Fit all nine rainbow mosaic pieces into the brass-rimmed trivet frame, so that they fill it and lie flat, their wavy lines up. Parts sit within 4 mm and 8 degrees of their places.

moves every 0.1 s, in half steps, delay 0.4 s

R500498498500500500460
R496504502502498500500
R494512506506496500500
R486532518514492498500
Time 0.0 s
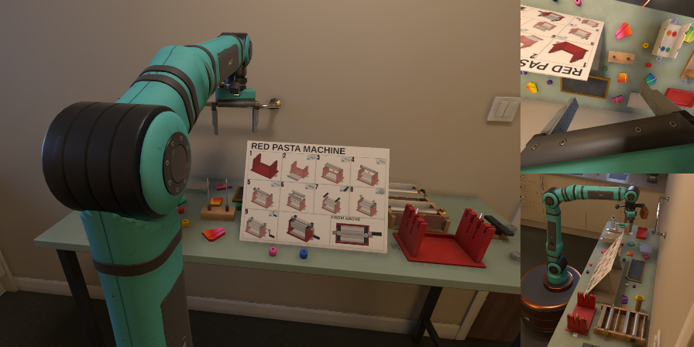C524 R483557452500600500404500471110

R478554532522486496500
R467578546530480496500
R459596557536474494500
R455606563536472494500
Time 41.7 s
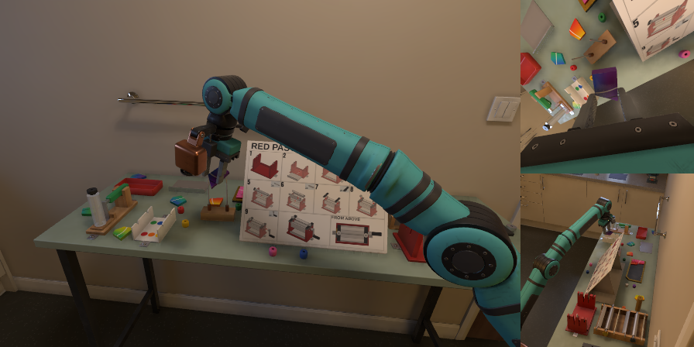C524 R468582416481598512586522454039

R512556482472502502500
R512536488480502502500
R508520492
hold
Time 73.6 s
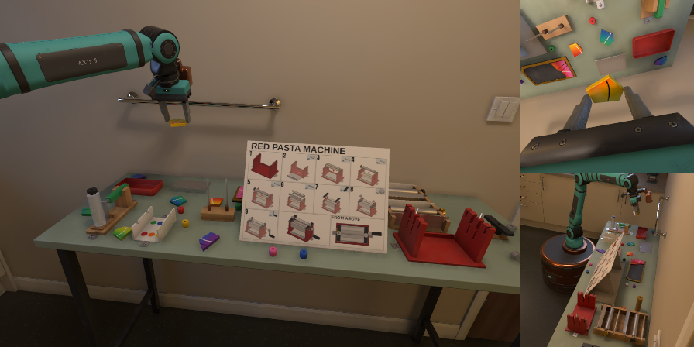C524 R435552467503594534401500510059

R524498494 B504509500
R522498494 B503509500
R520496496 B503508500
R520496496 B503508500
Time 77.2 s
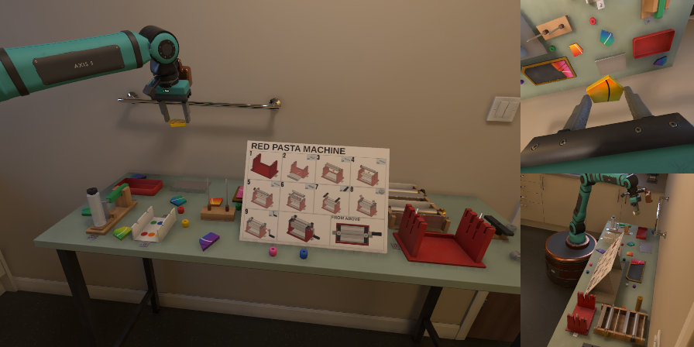C524 R435552467503594534401500510059

R506504496500506498500
R516514494500514498500
R536534492500530496500
R554552491500546494500
R574572489502560494500
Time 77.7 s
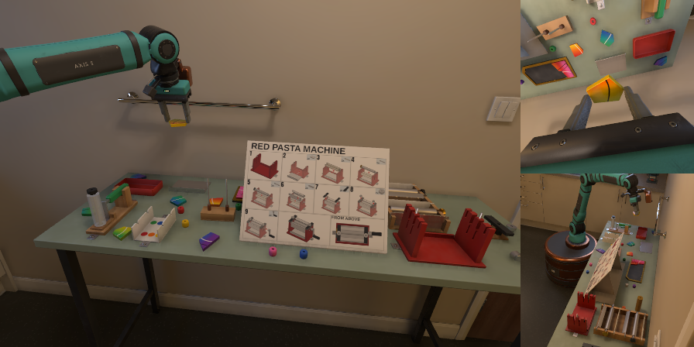C524 R435552467503594534401500510059

R586584489504570494500
R596592491508574496500
R600594493512574500500
R602592499514574502500
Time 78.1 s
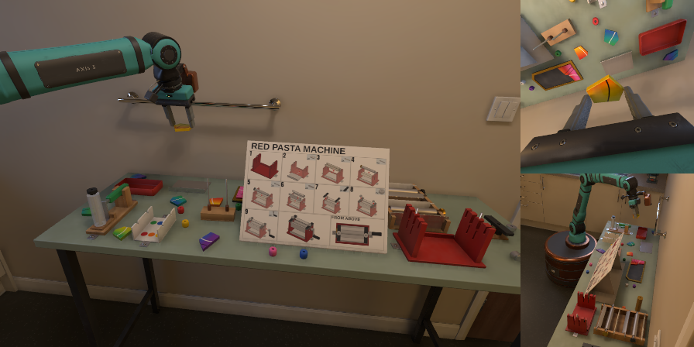C524 R440557466509594533403501524059

R604592503516572506500
R606590507514570510500
R606590511514568512500
R606588517510568514500
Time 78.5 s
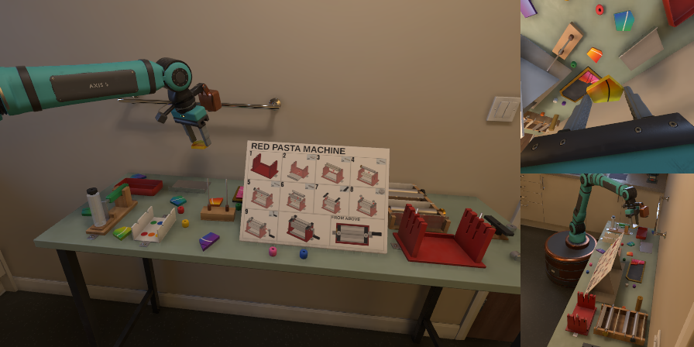C524 R455572465523593529421501561059

R606586519508568514500
R606586521502568514500
R604584521494566516500
R598582523486562514500
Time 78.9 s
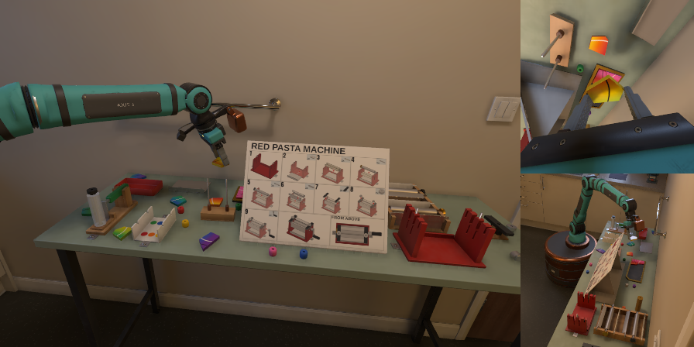C524 R473587466530592526451491587059

R588578521480558514500
R568572515480546510500
R548562511484534508500
R528546504490520504500
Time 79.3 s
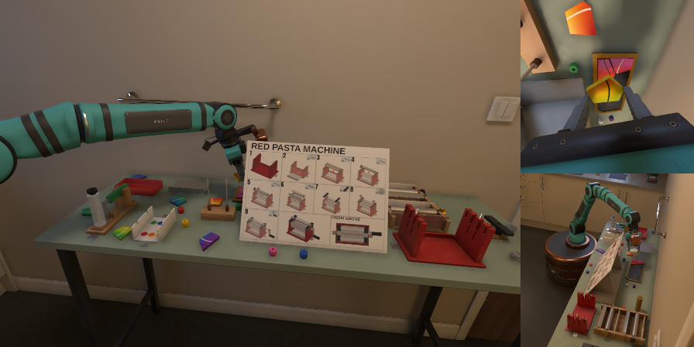C524 R491602470530594516489487598059

R514532500
hold
R500506498
hold
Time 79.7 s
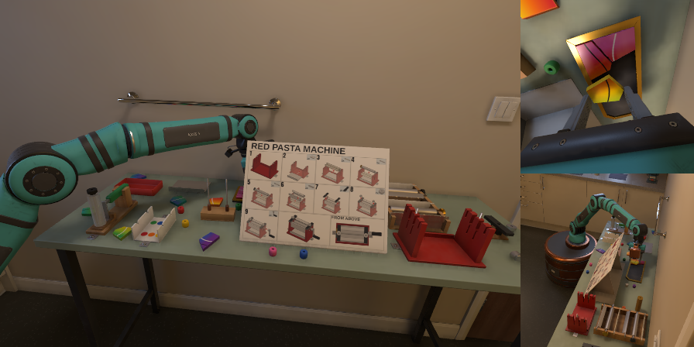C524 R503615473525597498518497598059

hold
hold
hold
hold
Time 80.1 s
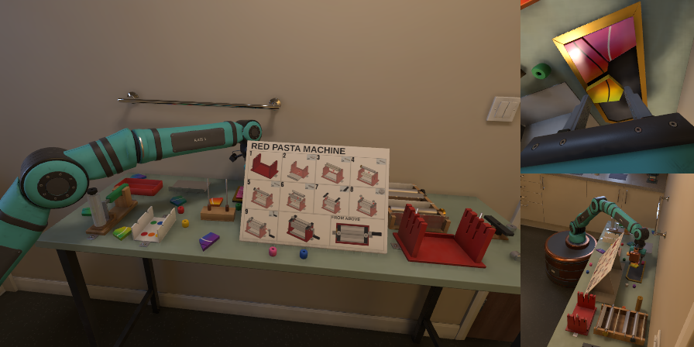C524 R505619474524597495522499597059

hold
R496496496
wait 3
R498496498
hold
hold
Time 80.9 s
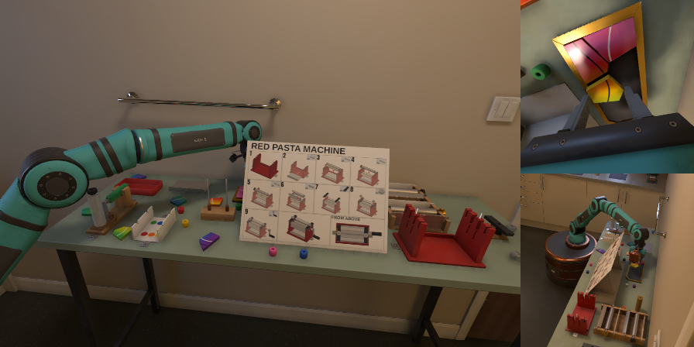C524 R505620473524597495522499597059

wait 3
R500500498
R500502500
R500506500
R500508500
R498508498
R498508498
R496506496
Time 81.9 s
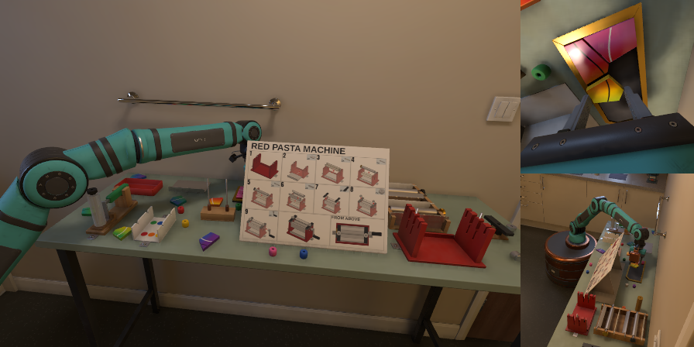C524 R505620474524597495522499597059

R496506494
R496504494
R498502496
R498500496
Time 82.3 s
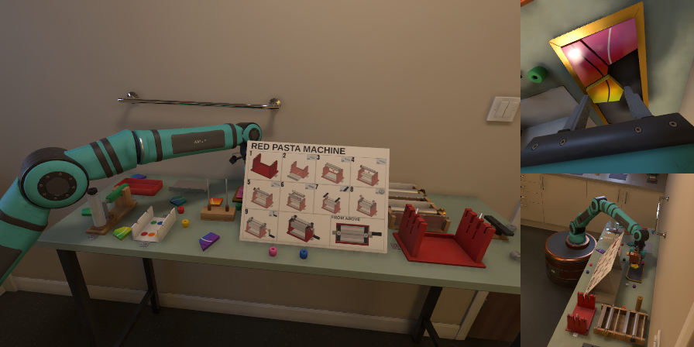C524 R505622474524597495522500597059

hold
R498498498
hold
hold
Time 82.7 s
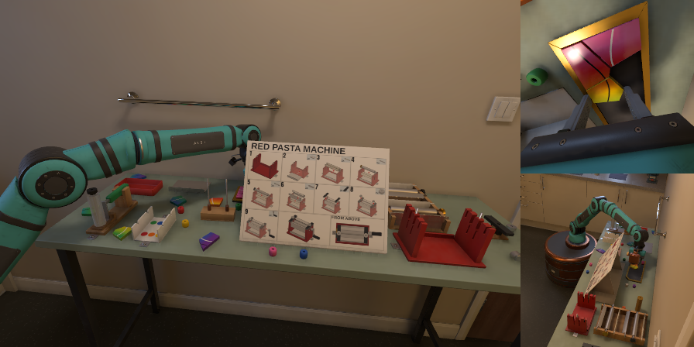C524 R505623473524597495522499597059

hold
R498498498500502500510
R498498498500502500505
hold
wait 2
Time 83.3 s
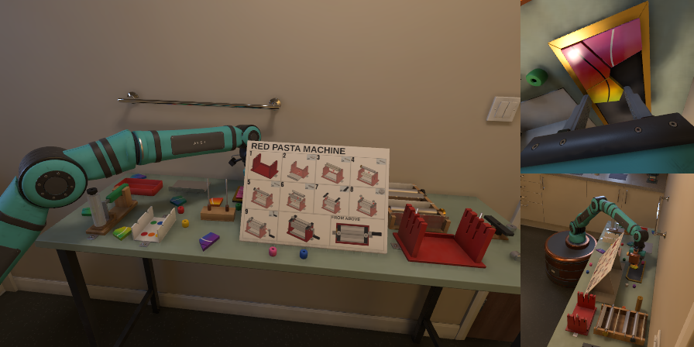C524 R505623473524597495522500597059

hold
R498484498500498500500
R496468498500494500500
R490444498500476498500
R482426496500456496500
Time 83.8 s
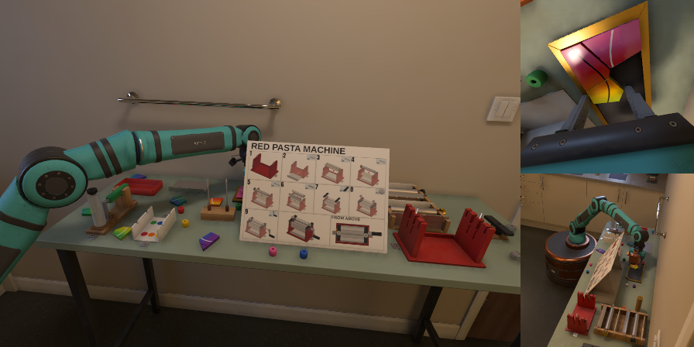C524 R505624473524597494523500597064

R474418496500434494500
R468422494498420494500
R466436494496412492500
R464448496494410488500
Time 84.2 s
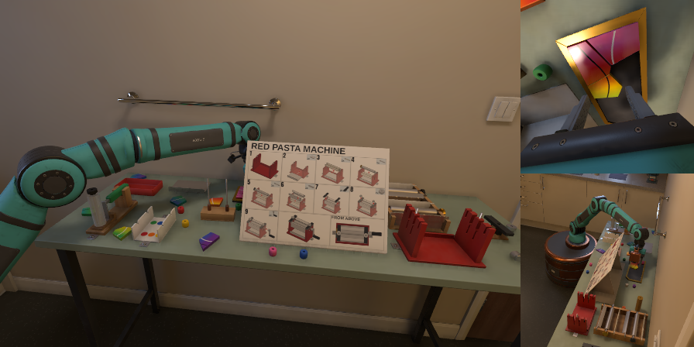C524 R504619473525597496516500599064

R464458496492410486500
R464468496488410486500
R464480496484410484500
R464488496482410484500
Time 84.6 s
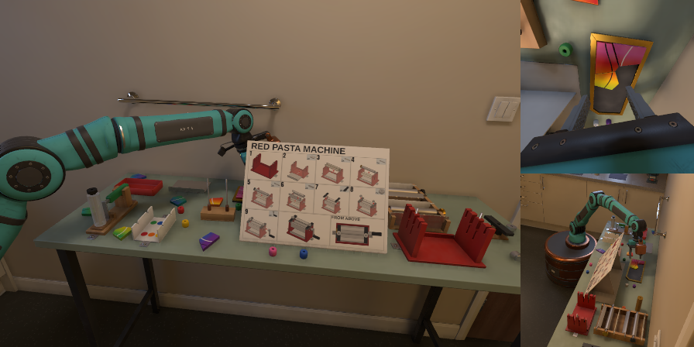C524 R499607473528596506471502596064

R464496496480410484500
R466498496480410484500
R466502496478412484500
R466502496476412484500
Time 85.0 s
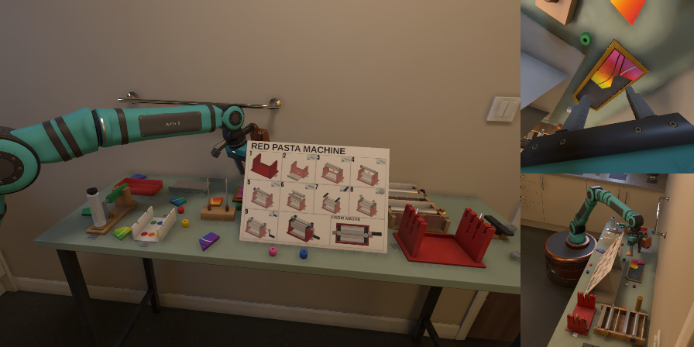C524 R493602473530594514428513568064

R466506496472414482500
R466508494470414484500
R466508494470414484500
R466510494468414486500
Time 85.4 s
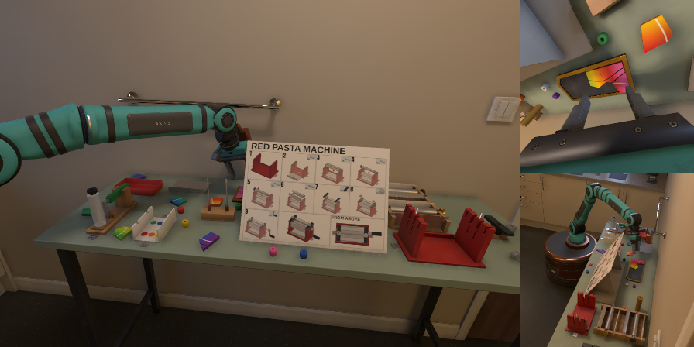C524 R488603472531593519406527522064

R468512492466414486500
R468514490466414488500
R468514486466414490500
R468514484466414492500
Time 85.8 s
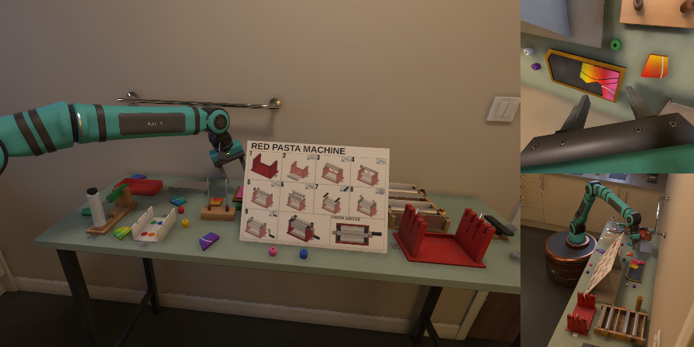C524 R482604472531593518411535470064

R466516480464414494500
R468516478464416494500
R468518474464418496500
R470522474468424498500
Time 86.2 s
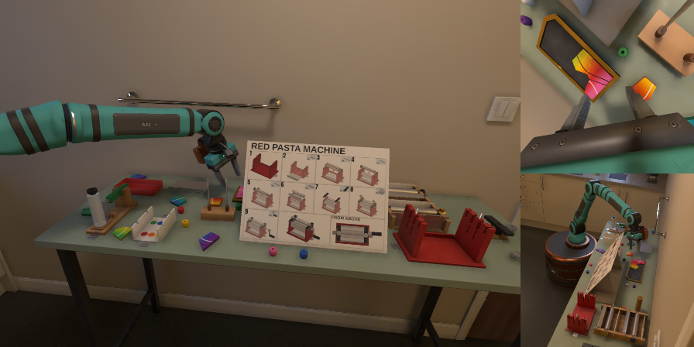C524 R477607470529594515441530425064

R474526476472434500500
R478530480478446500500
R484530486484464500500
R490526492490478500500
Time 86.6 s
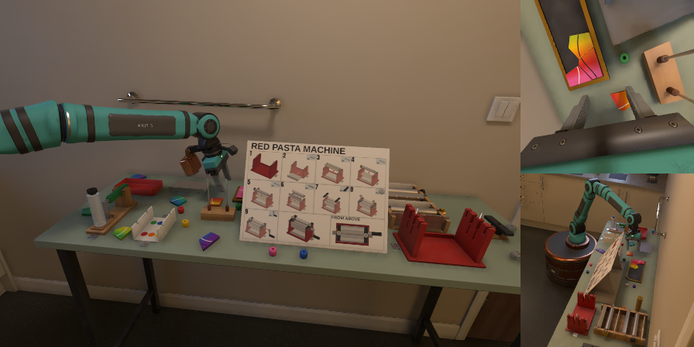C524 R472611467527596509484514402064

hold
R498506496
hold
hold
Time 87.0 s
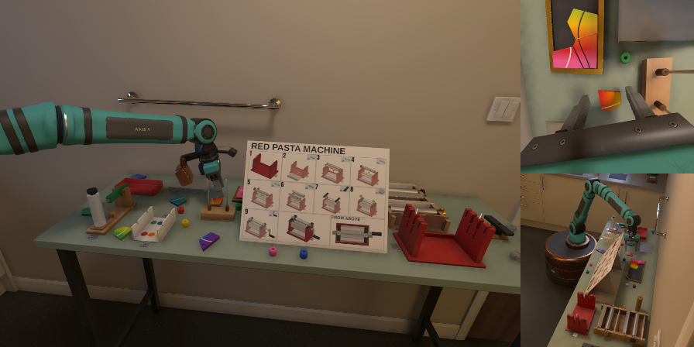C524 R469616464525597505514501401064

R498498498
hold
hold
hold
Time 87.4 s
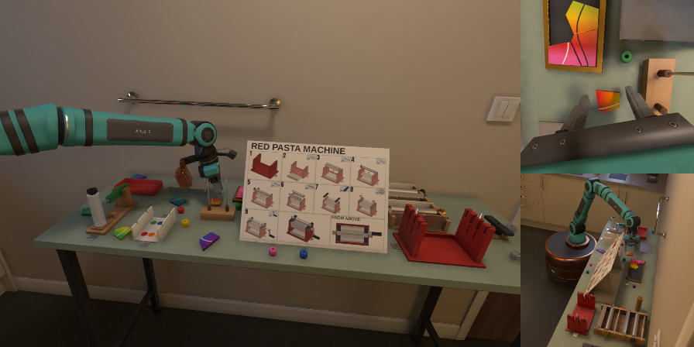C524 R468618464525597504517500401064

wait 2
R500508498
R500520500
R500528500500498502500
R498528500
R498522498
R498516498
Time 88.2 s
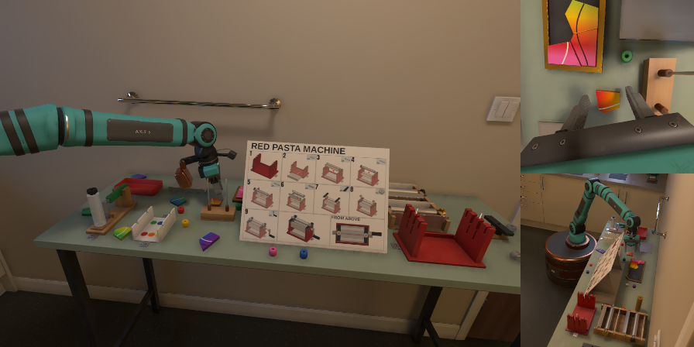C524 R468619464525597504517500401064

R498510498
hold
hold
R500496498
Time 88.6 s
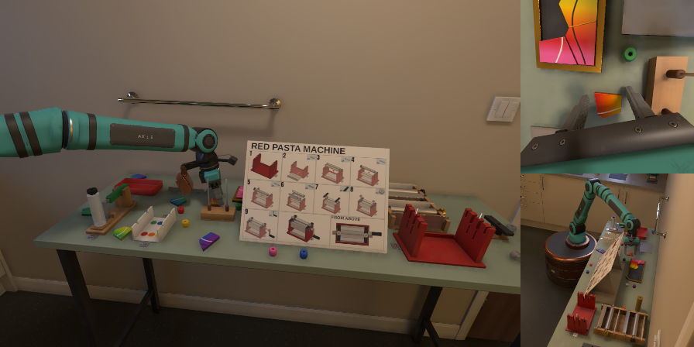C524 R468624464524597504517500402064

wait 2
R498496498500500500496
hold
R498496498500500500496
hold
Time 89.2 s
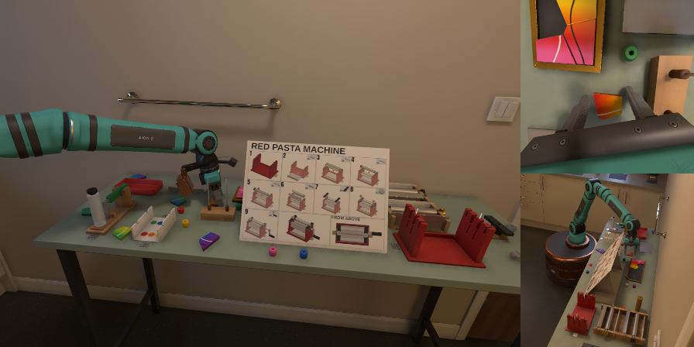C524 R468625464524597504517500402064

R500498498502500500496
hold
R500498498500500500496
R498496498
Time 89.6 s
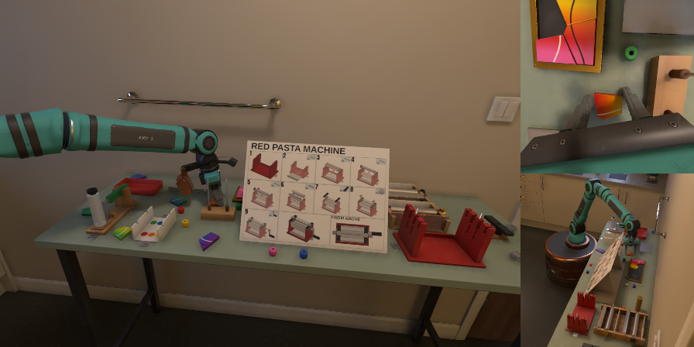C524 R468625464524597504517500402056

R498496498500500498496
hold
hold
hold
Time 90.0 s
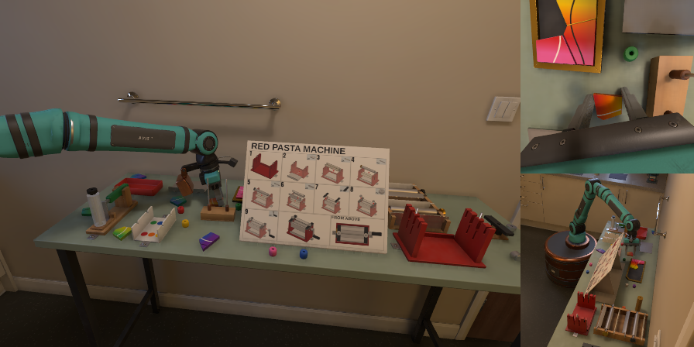C524 R469625464524597505517500402050

R498486498500502500500
R500470500502506500500
R504444504508520500500
R508420508514538498500
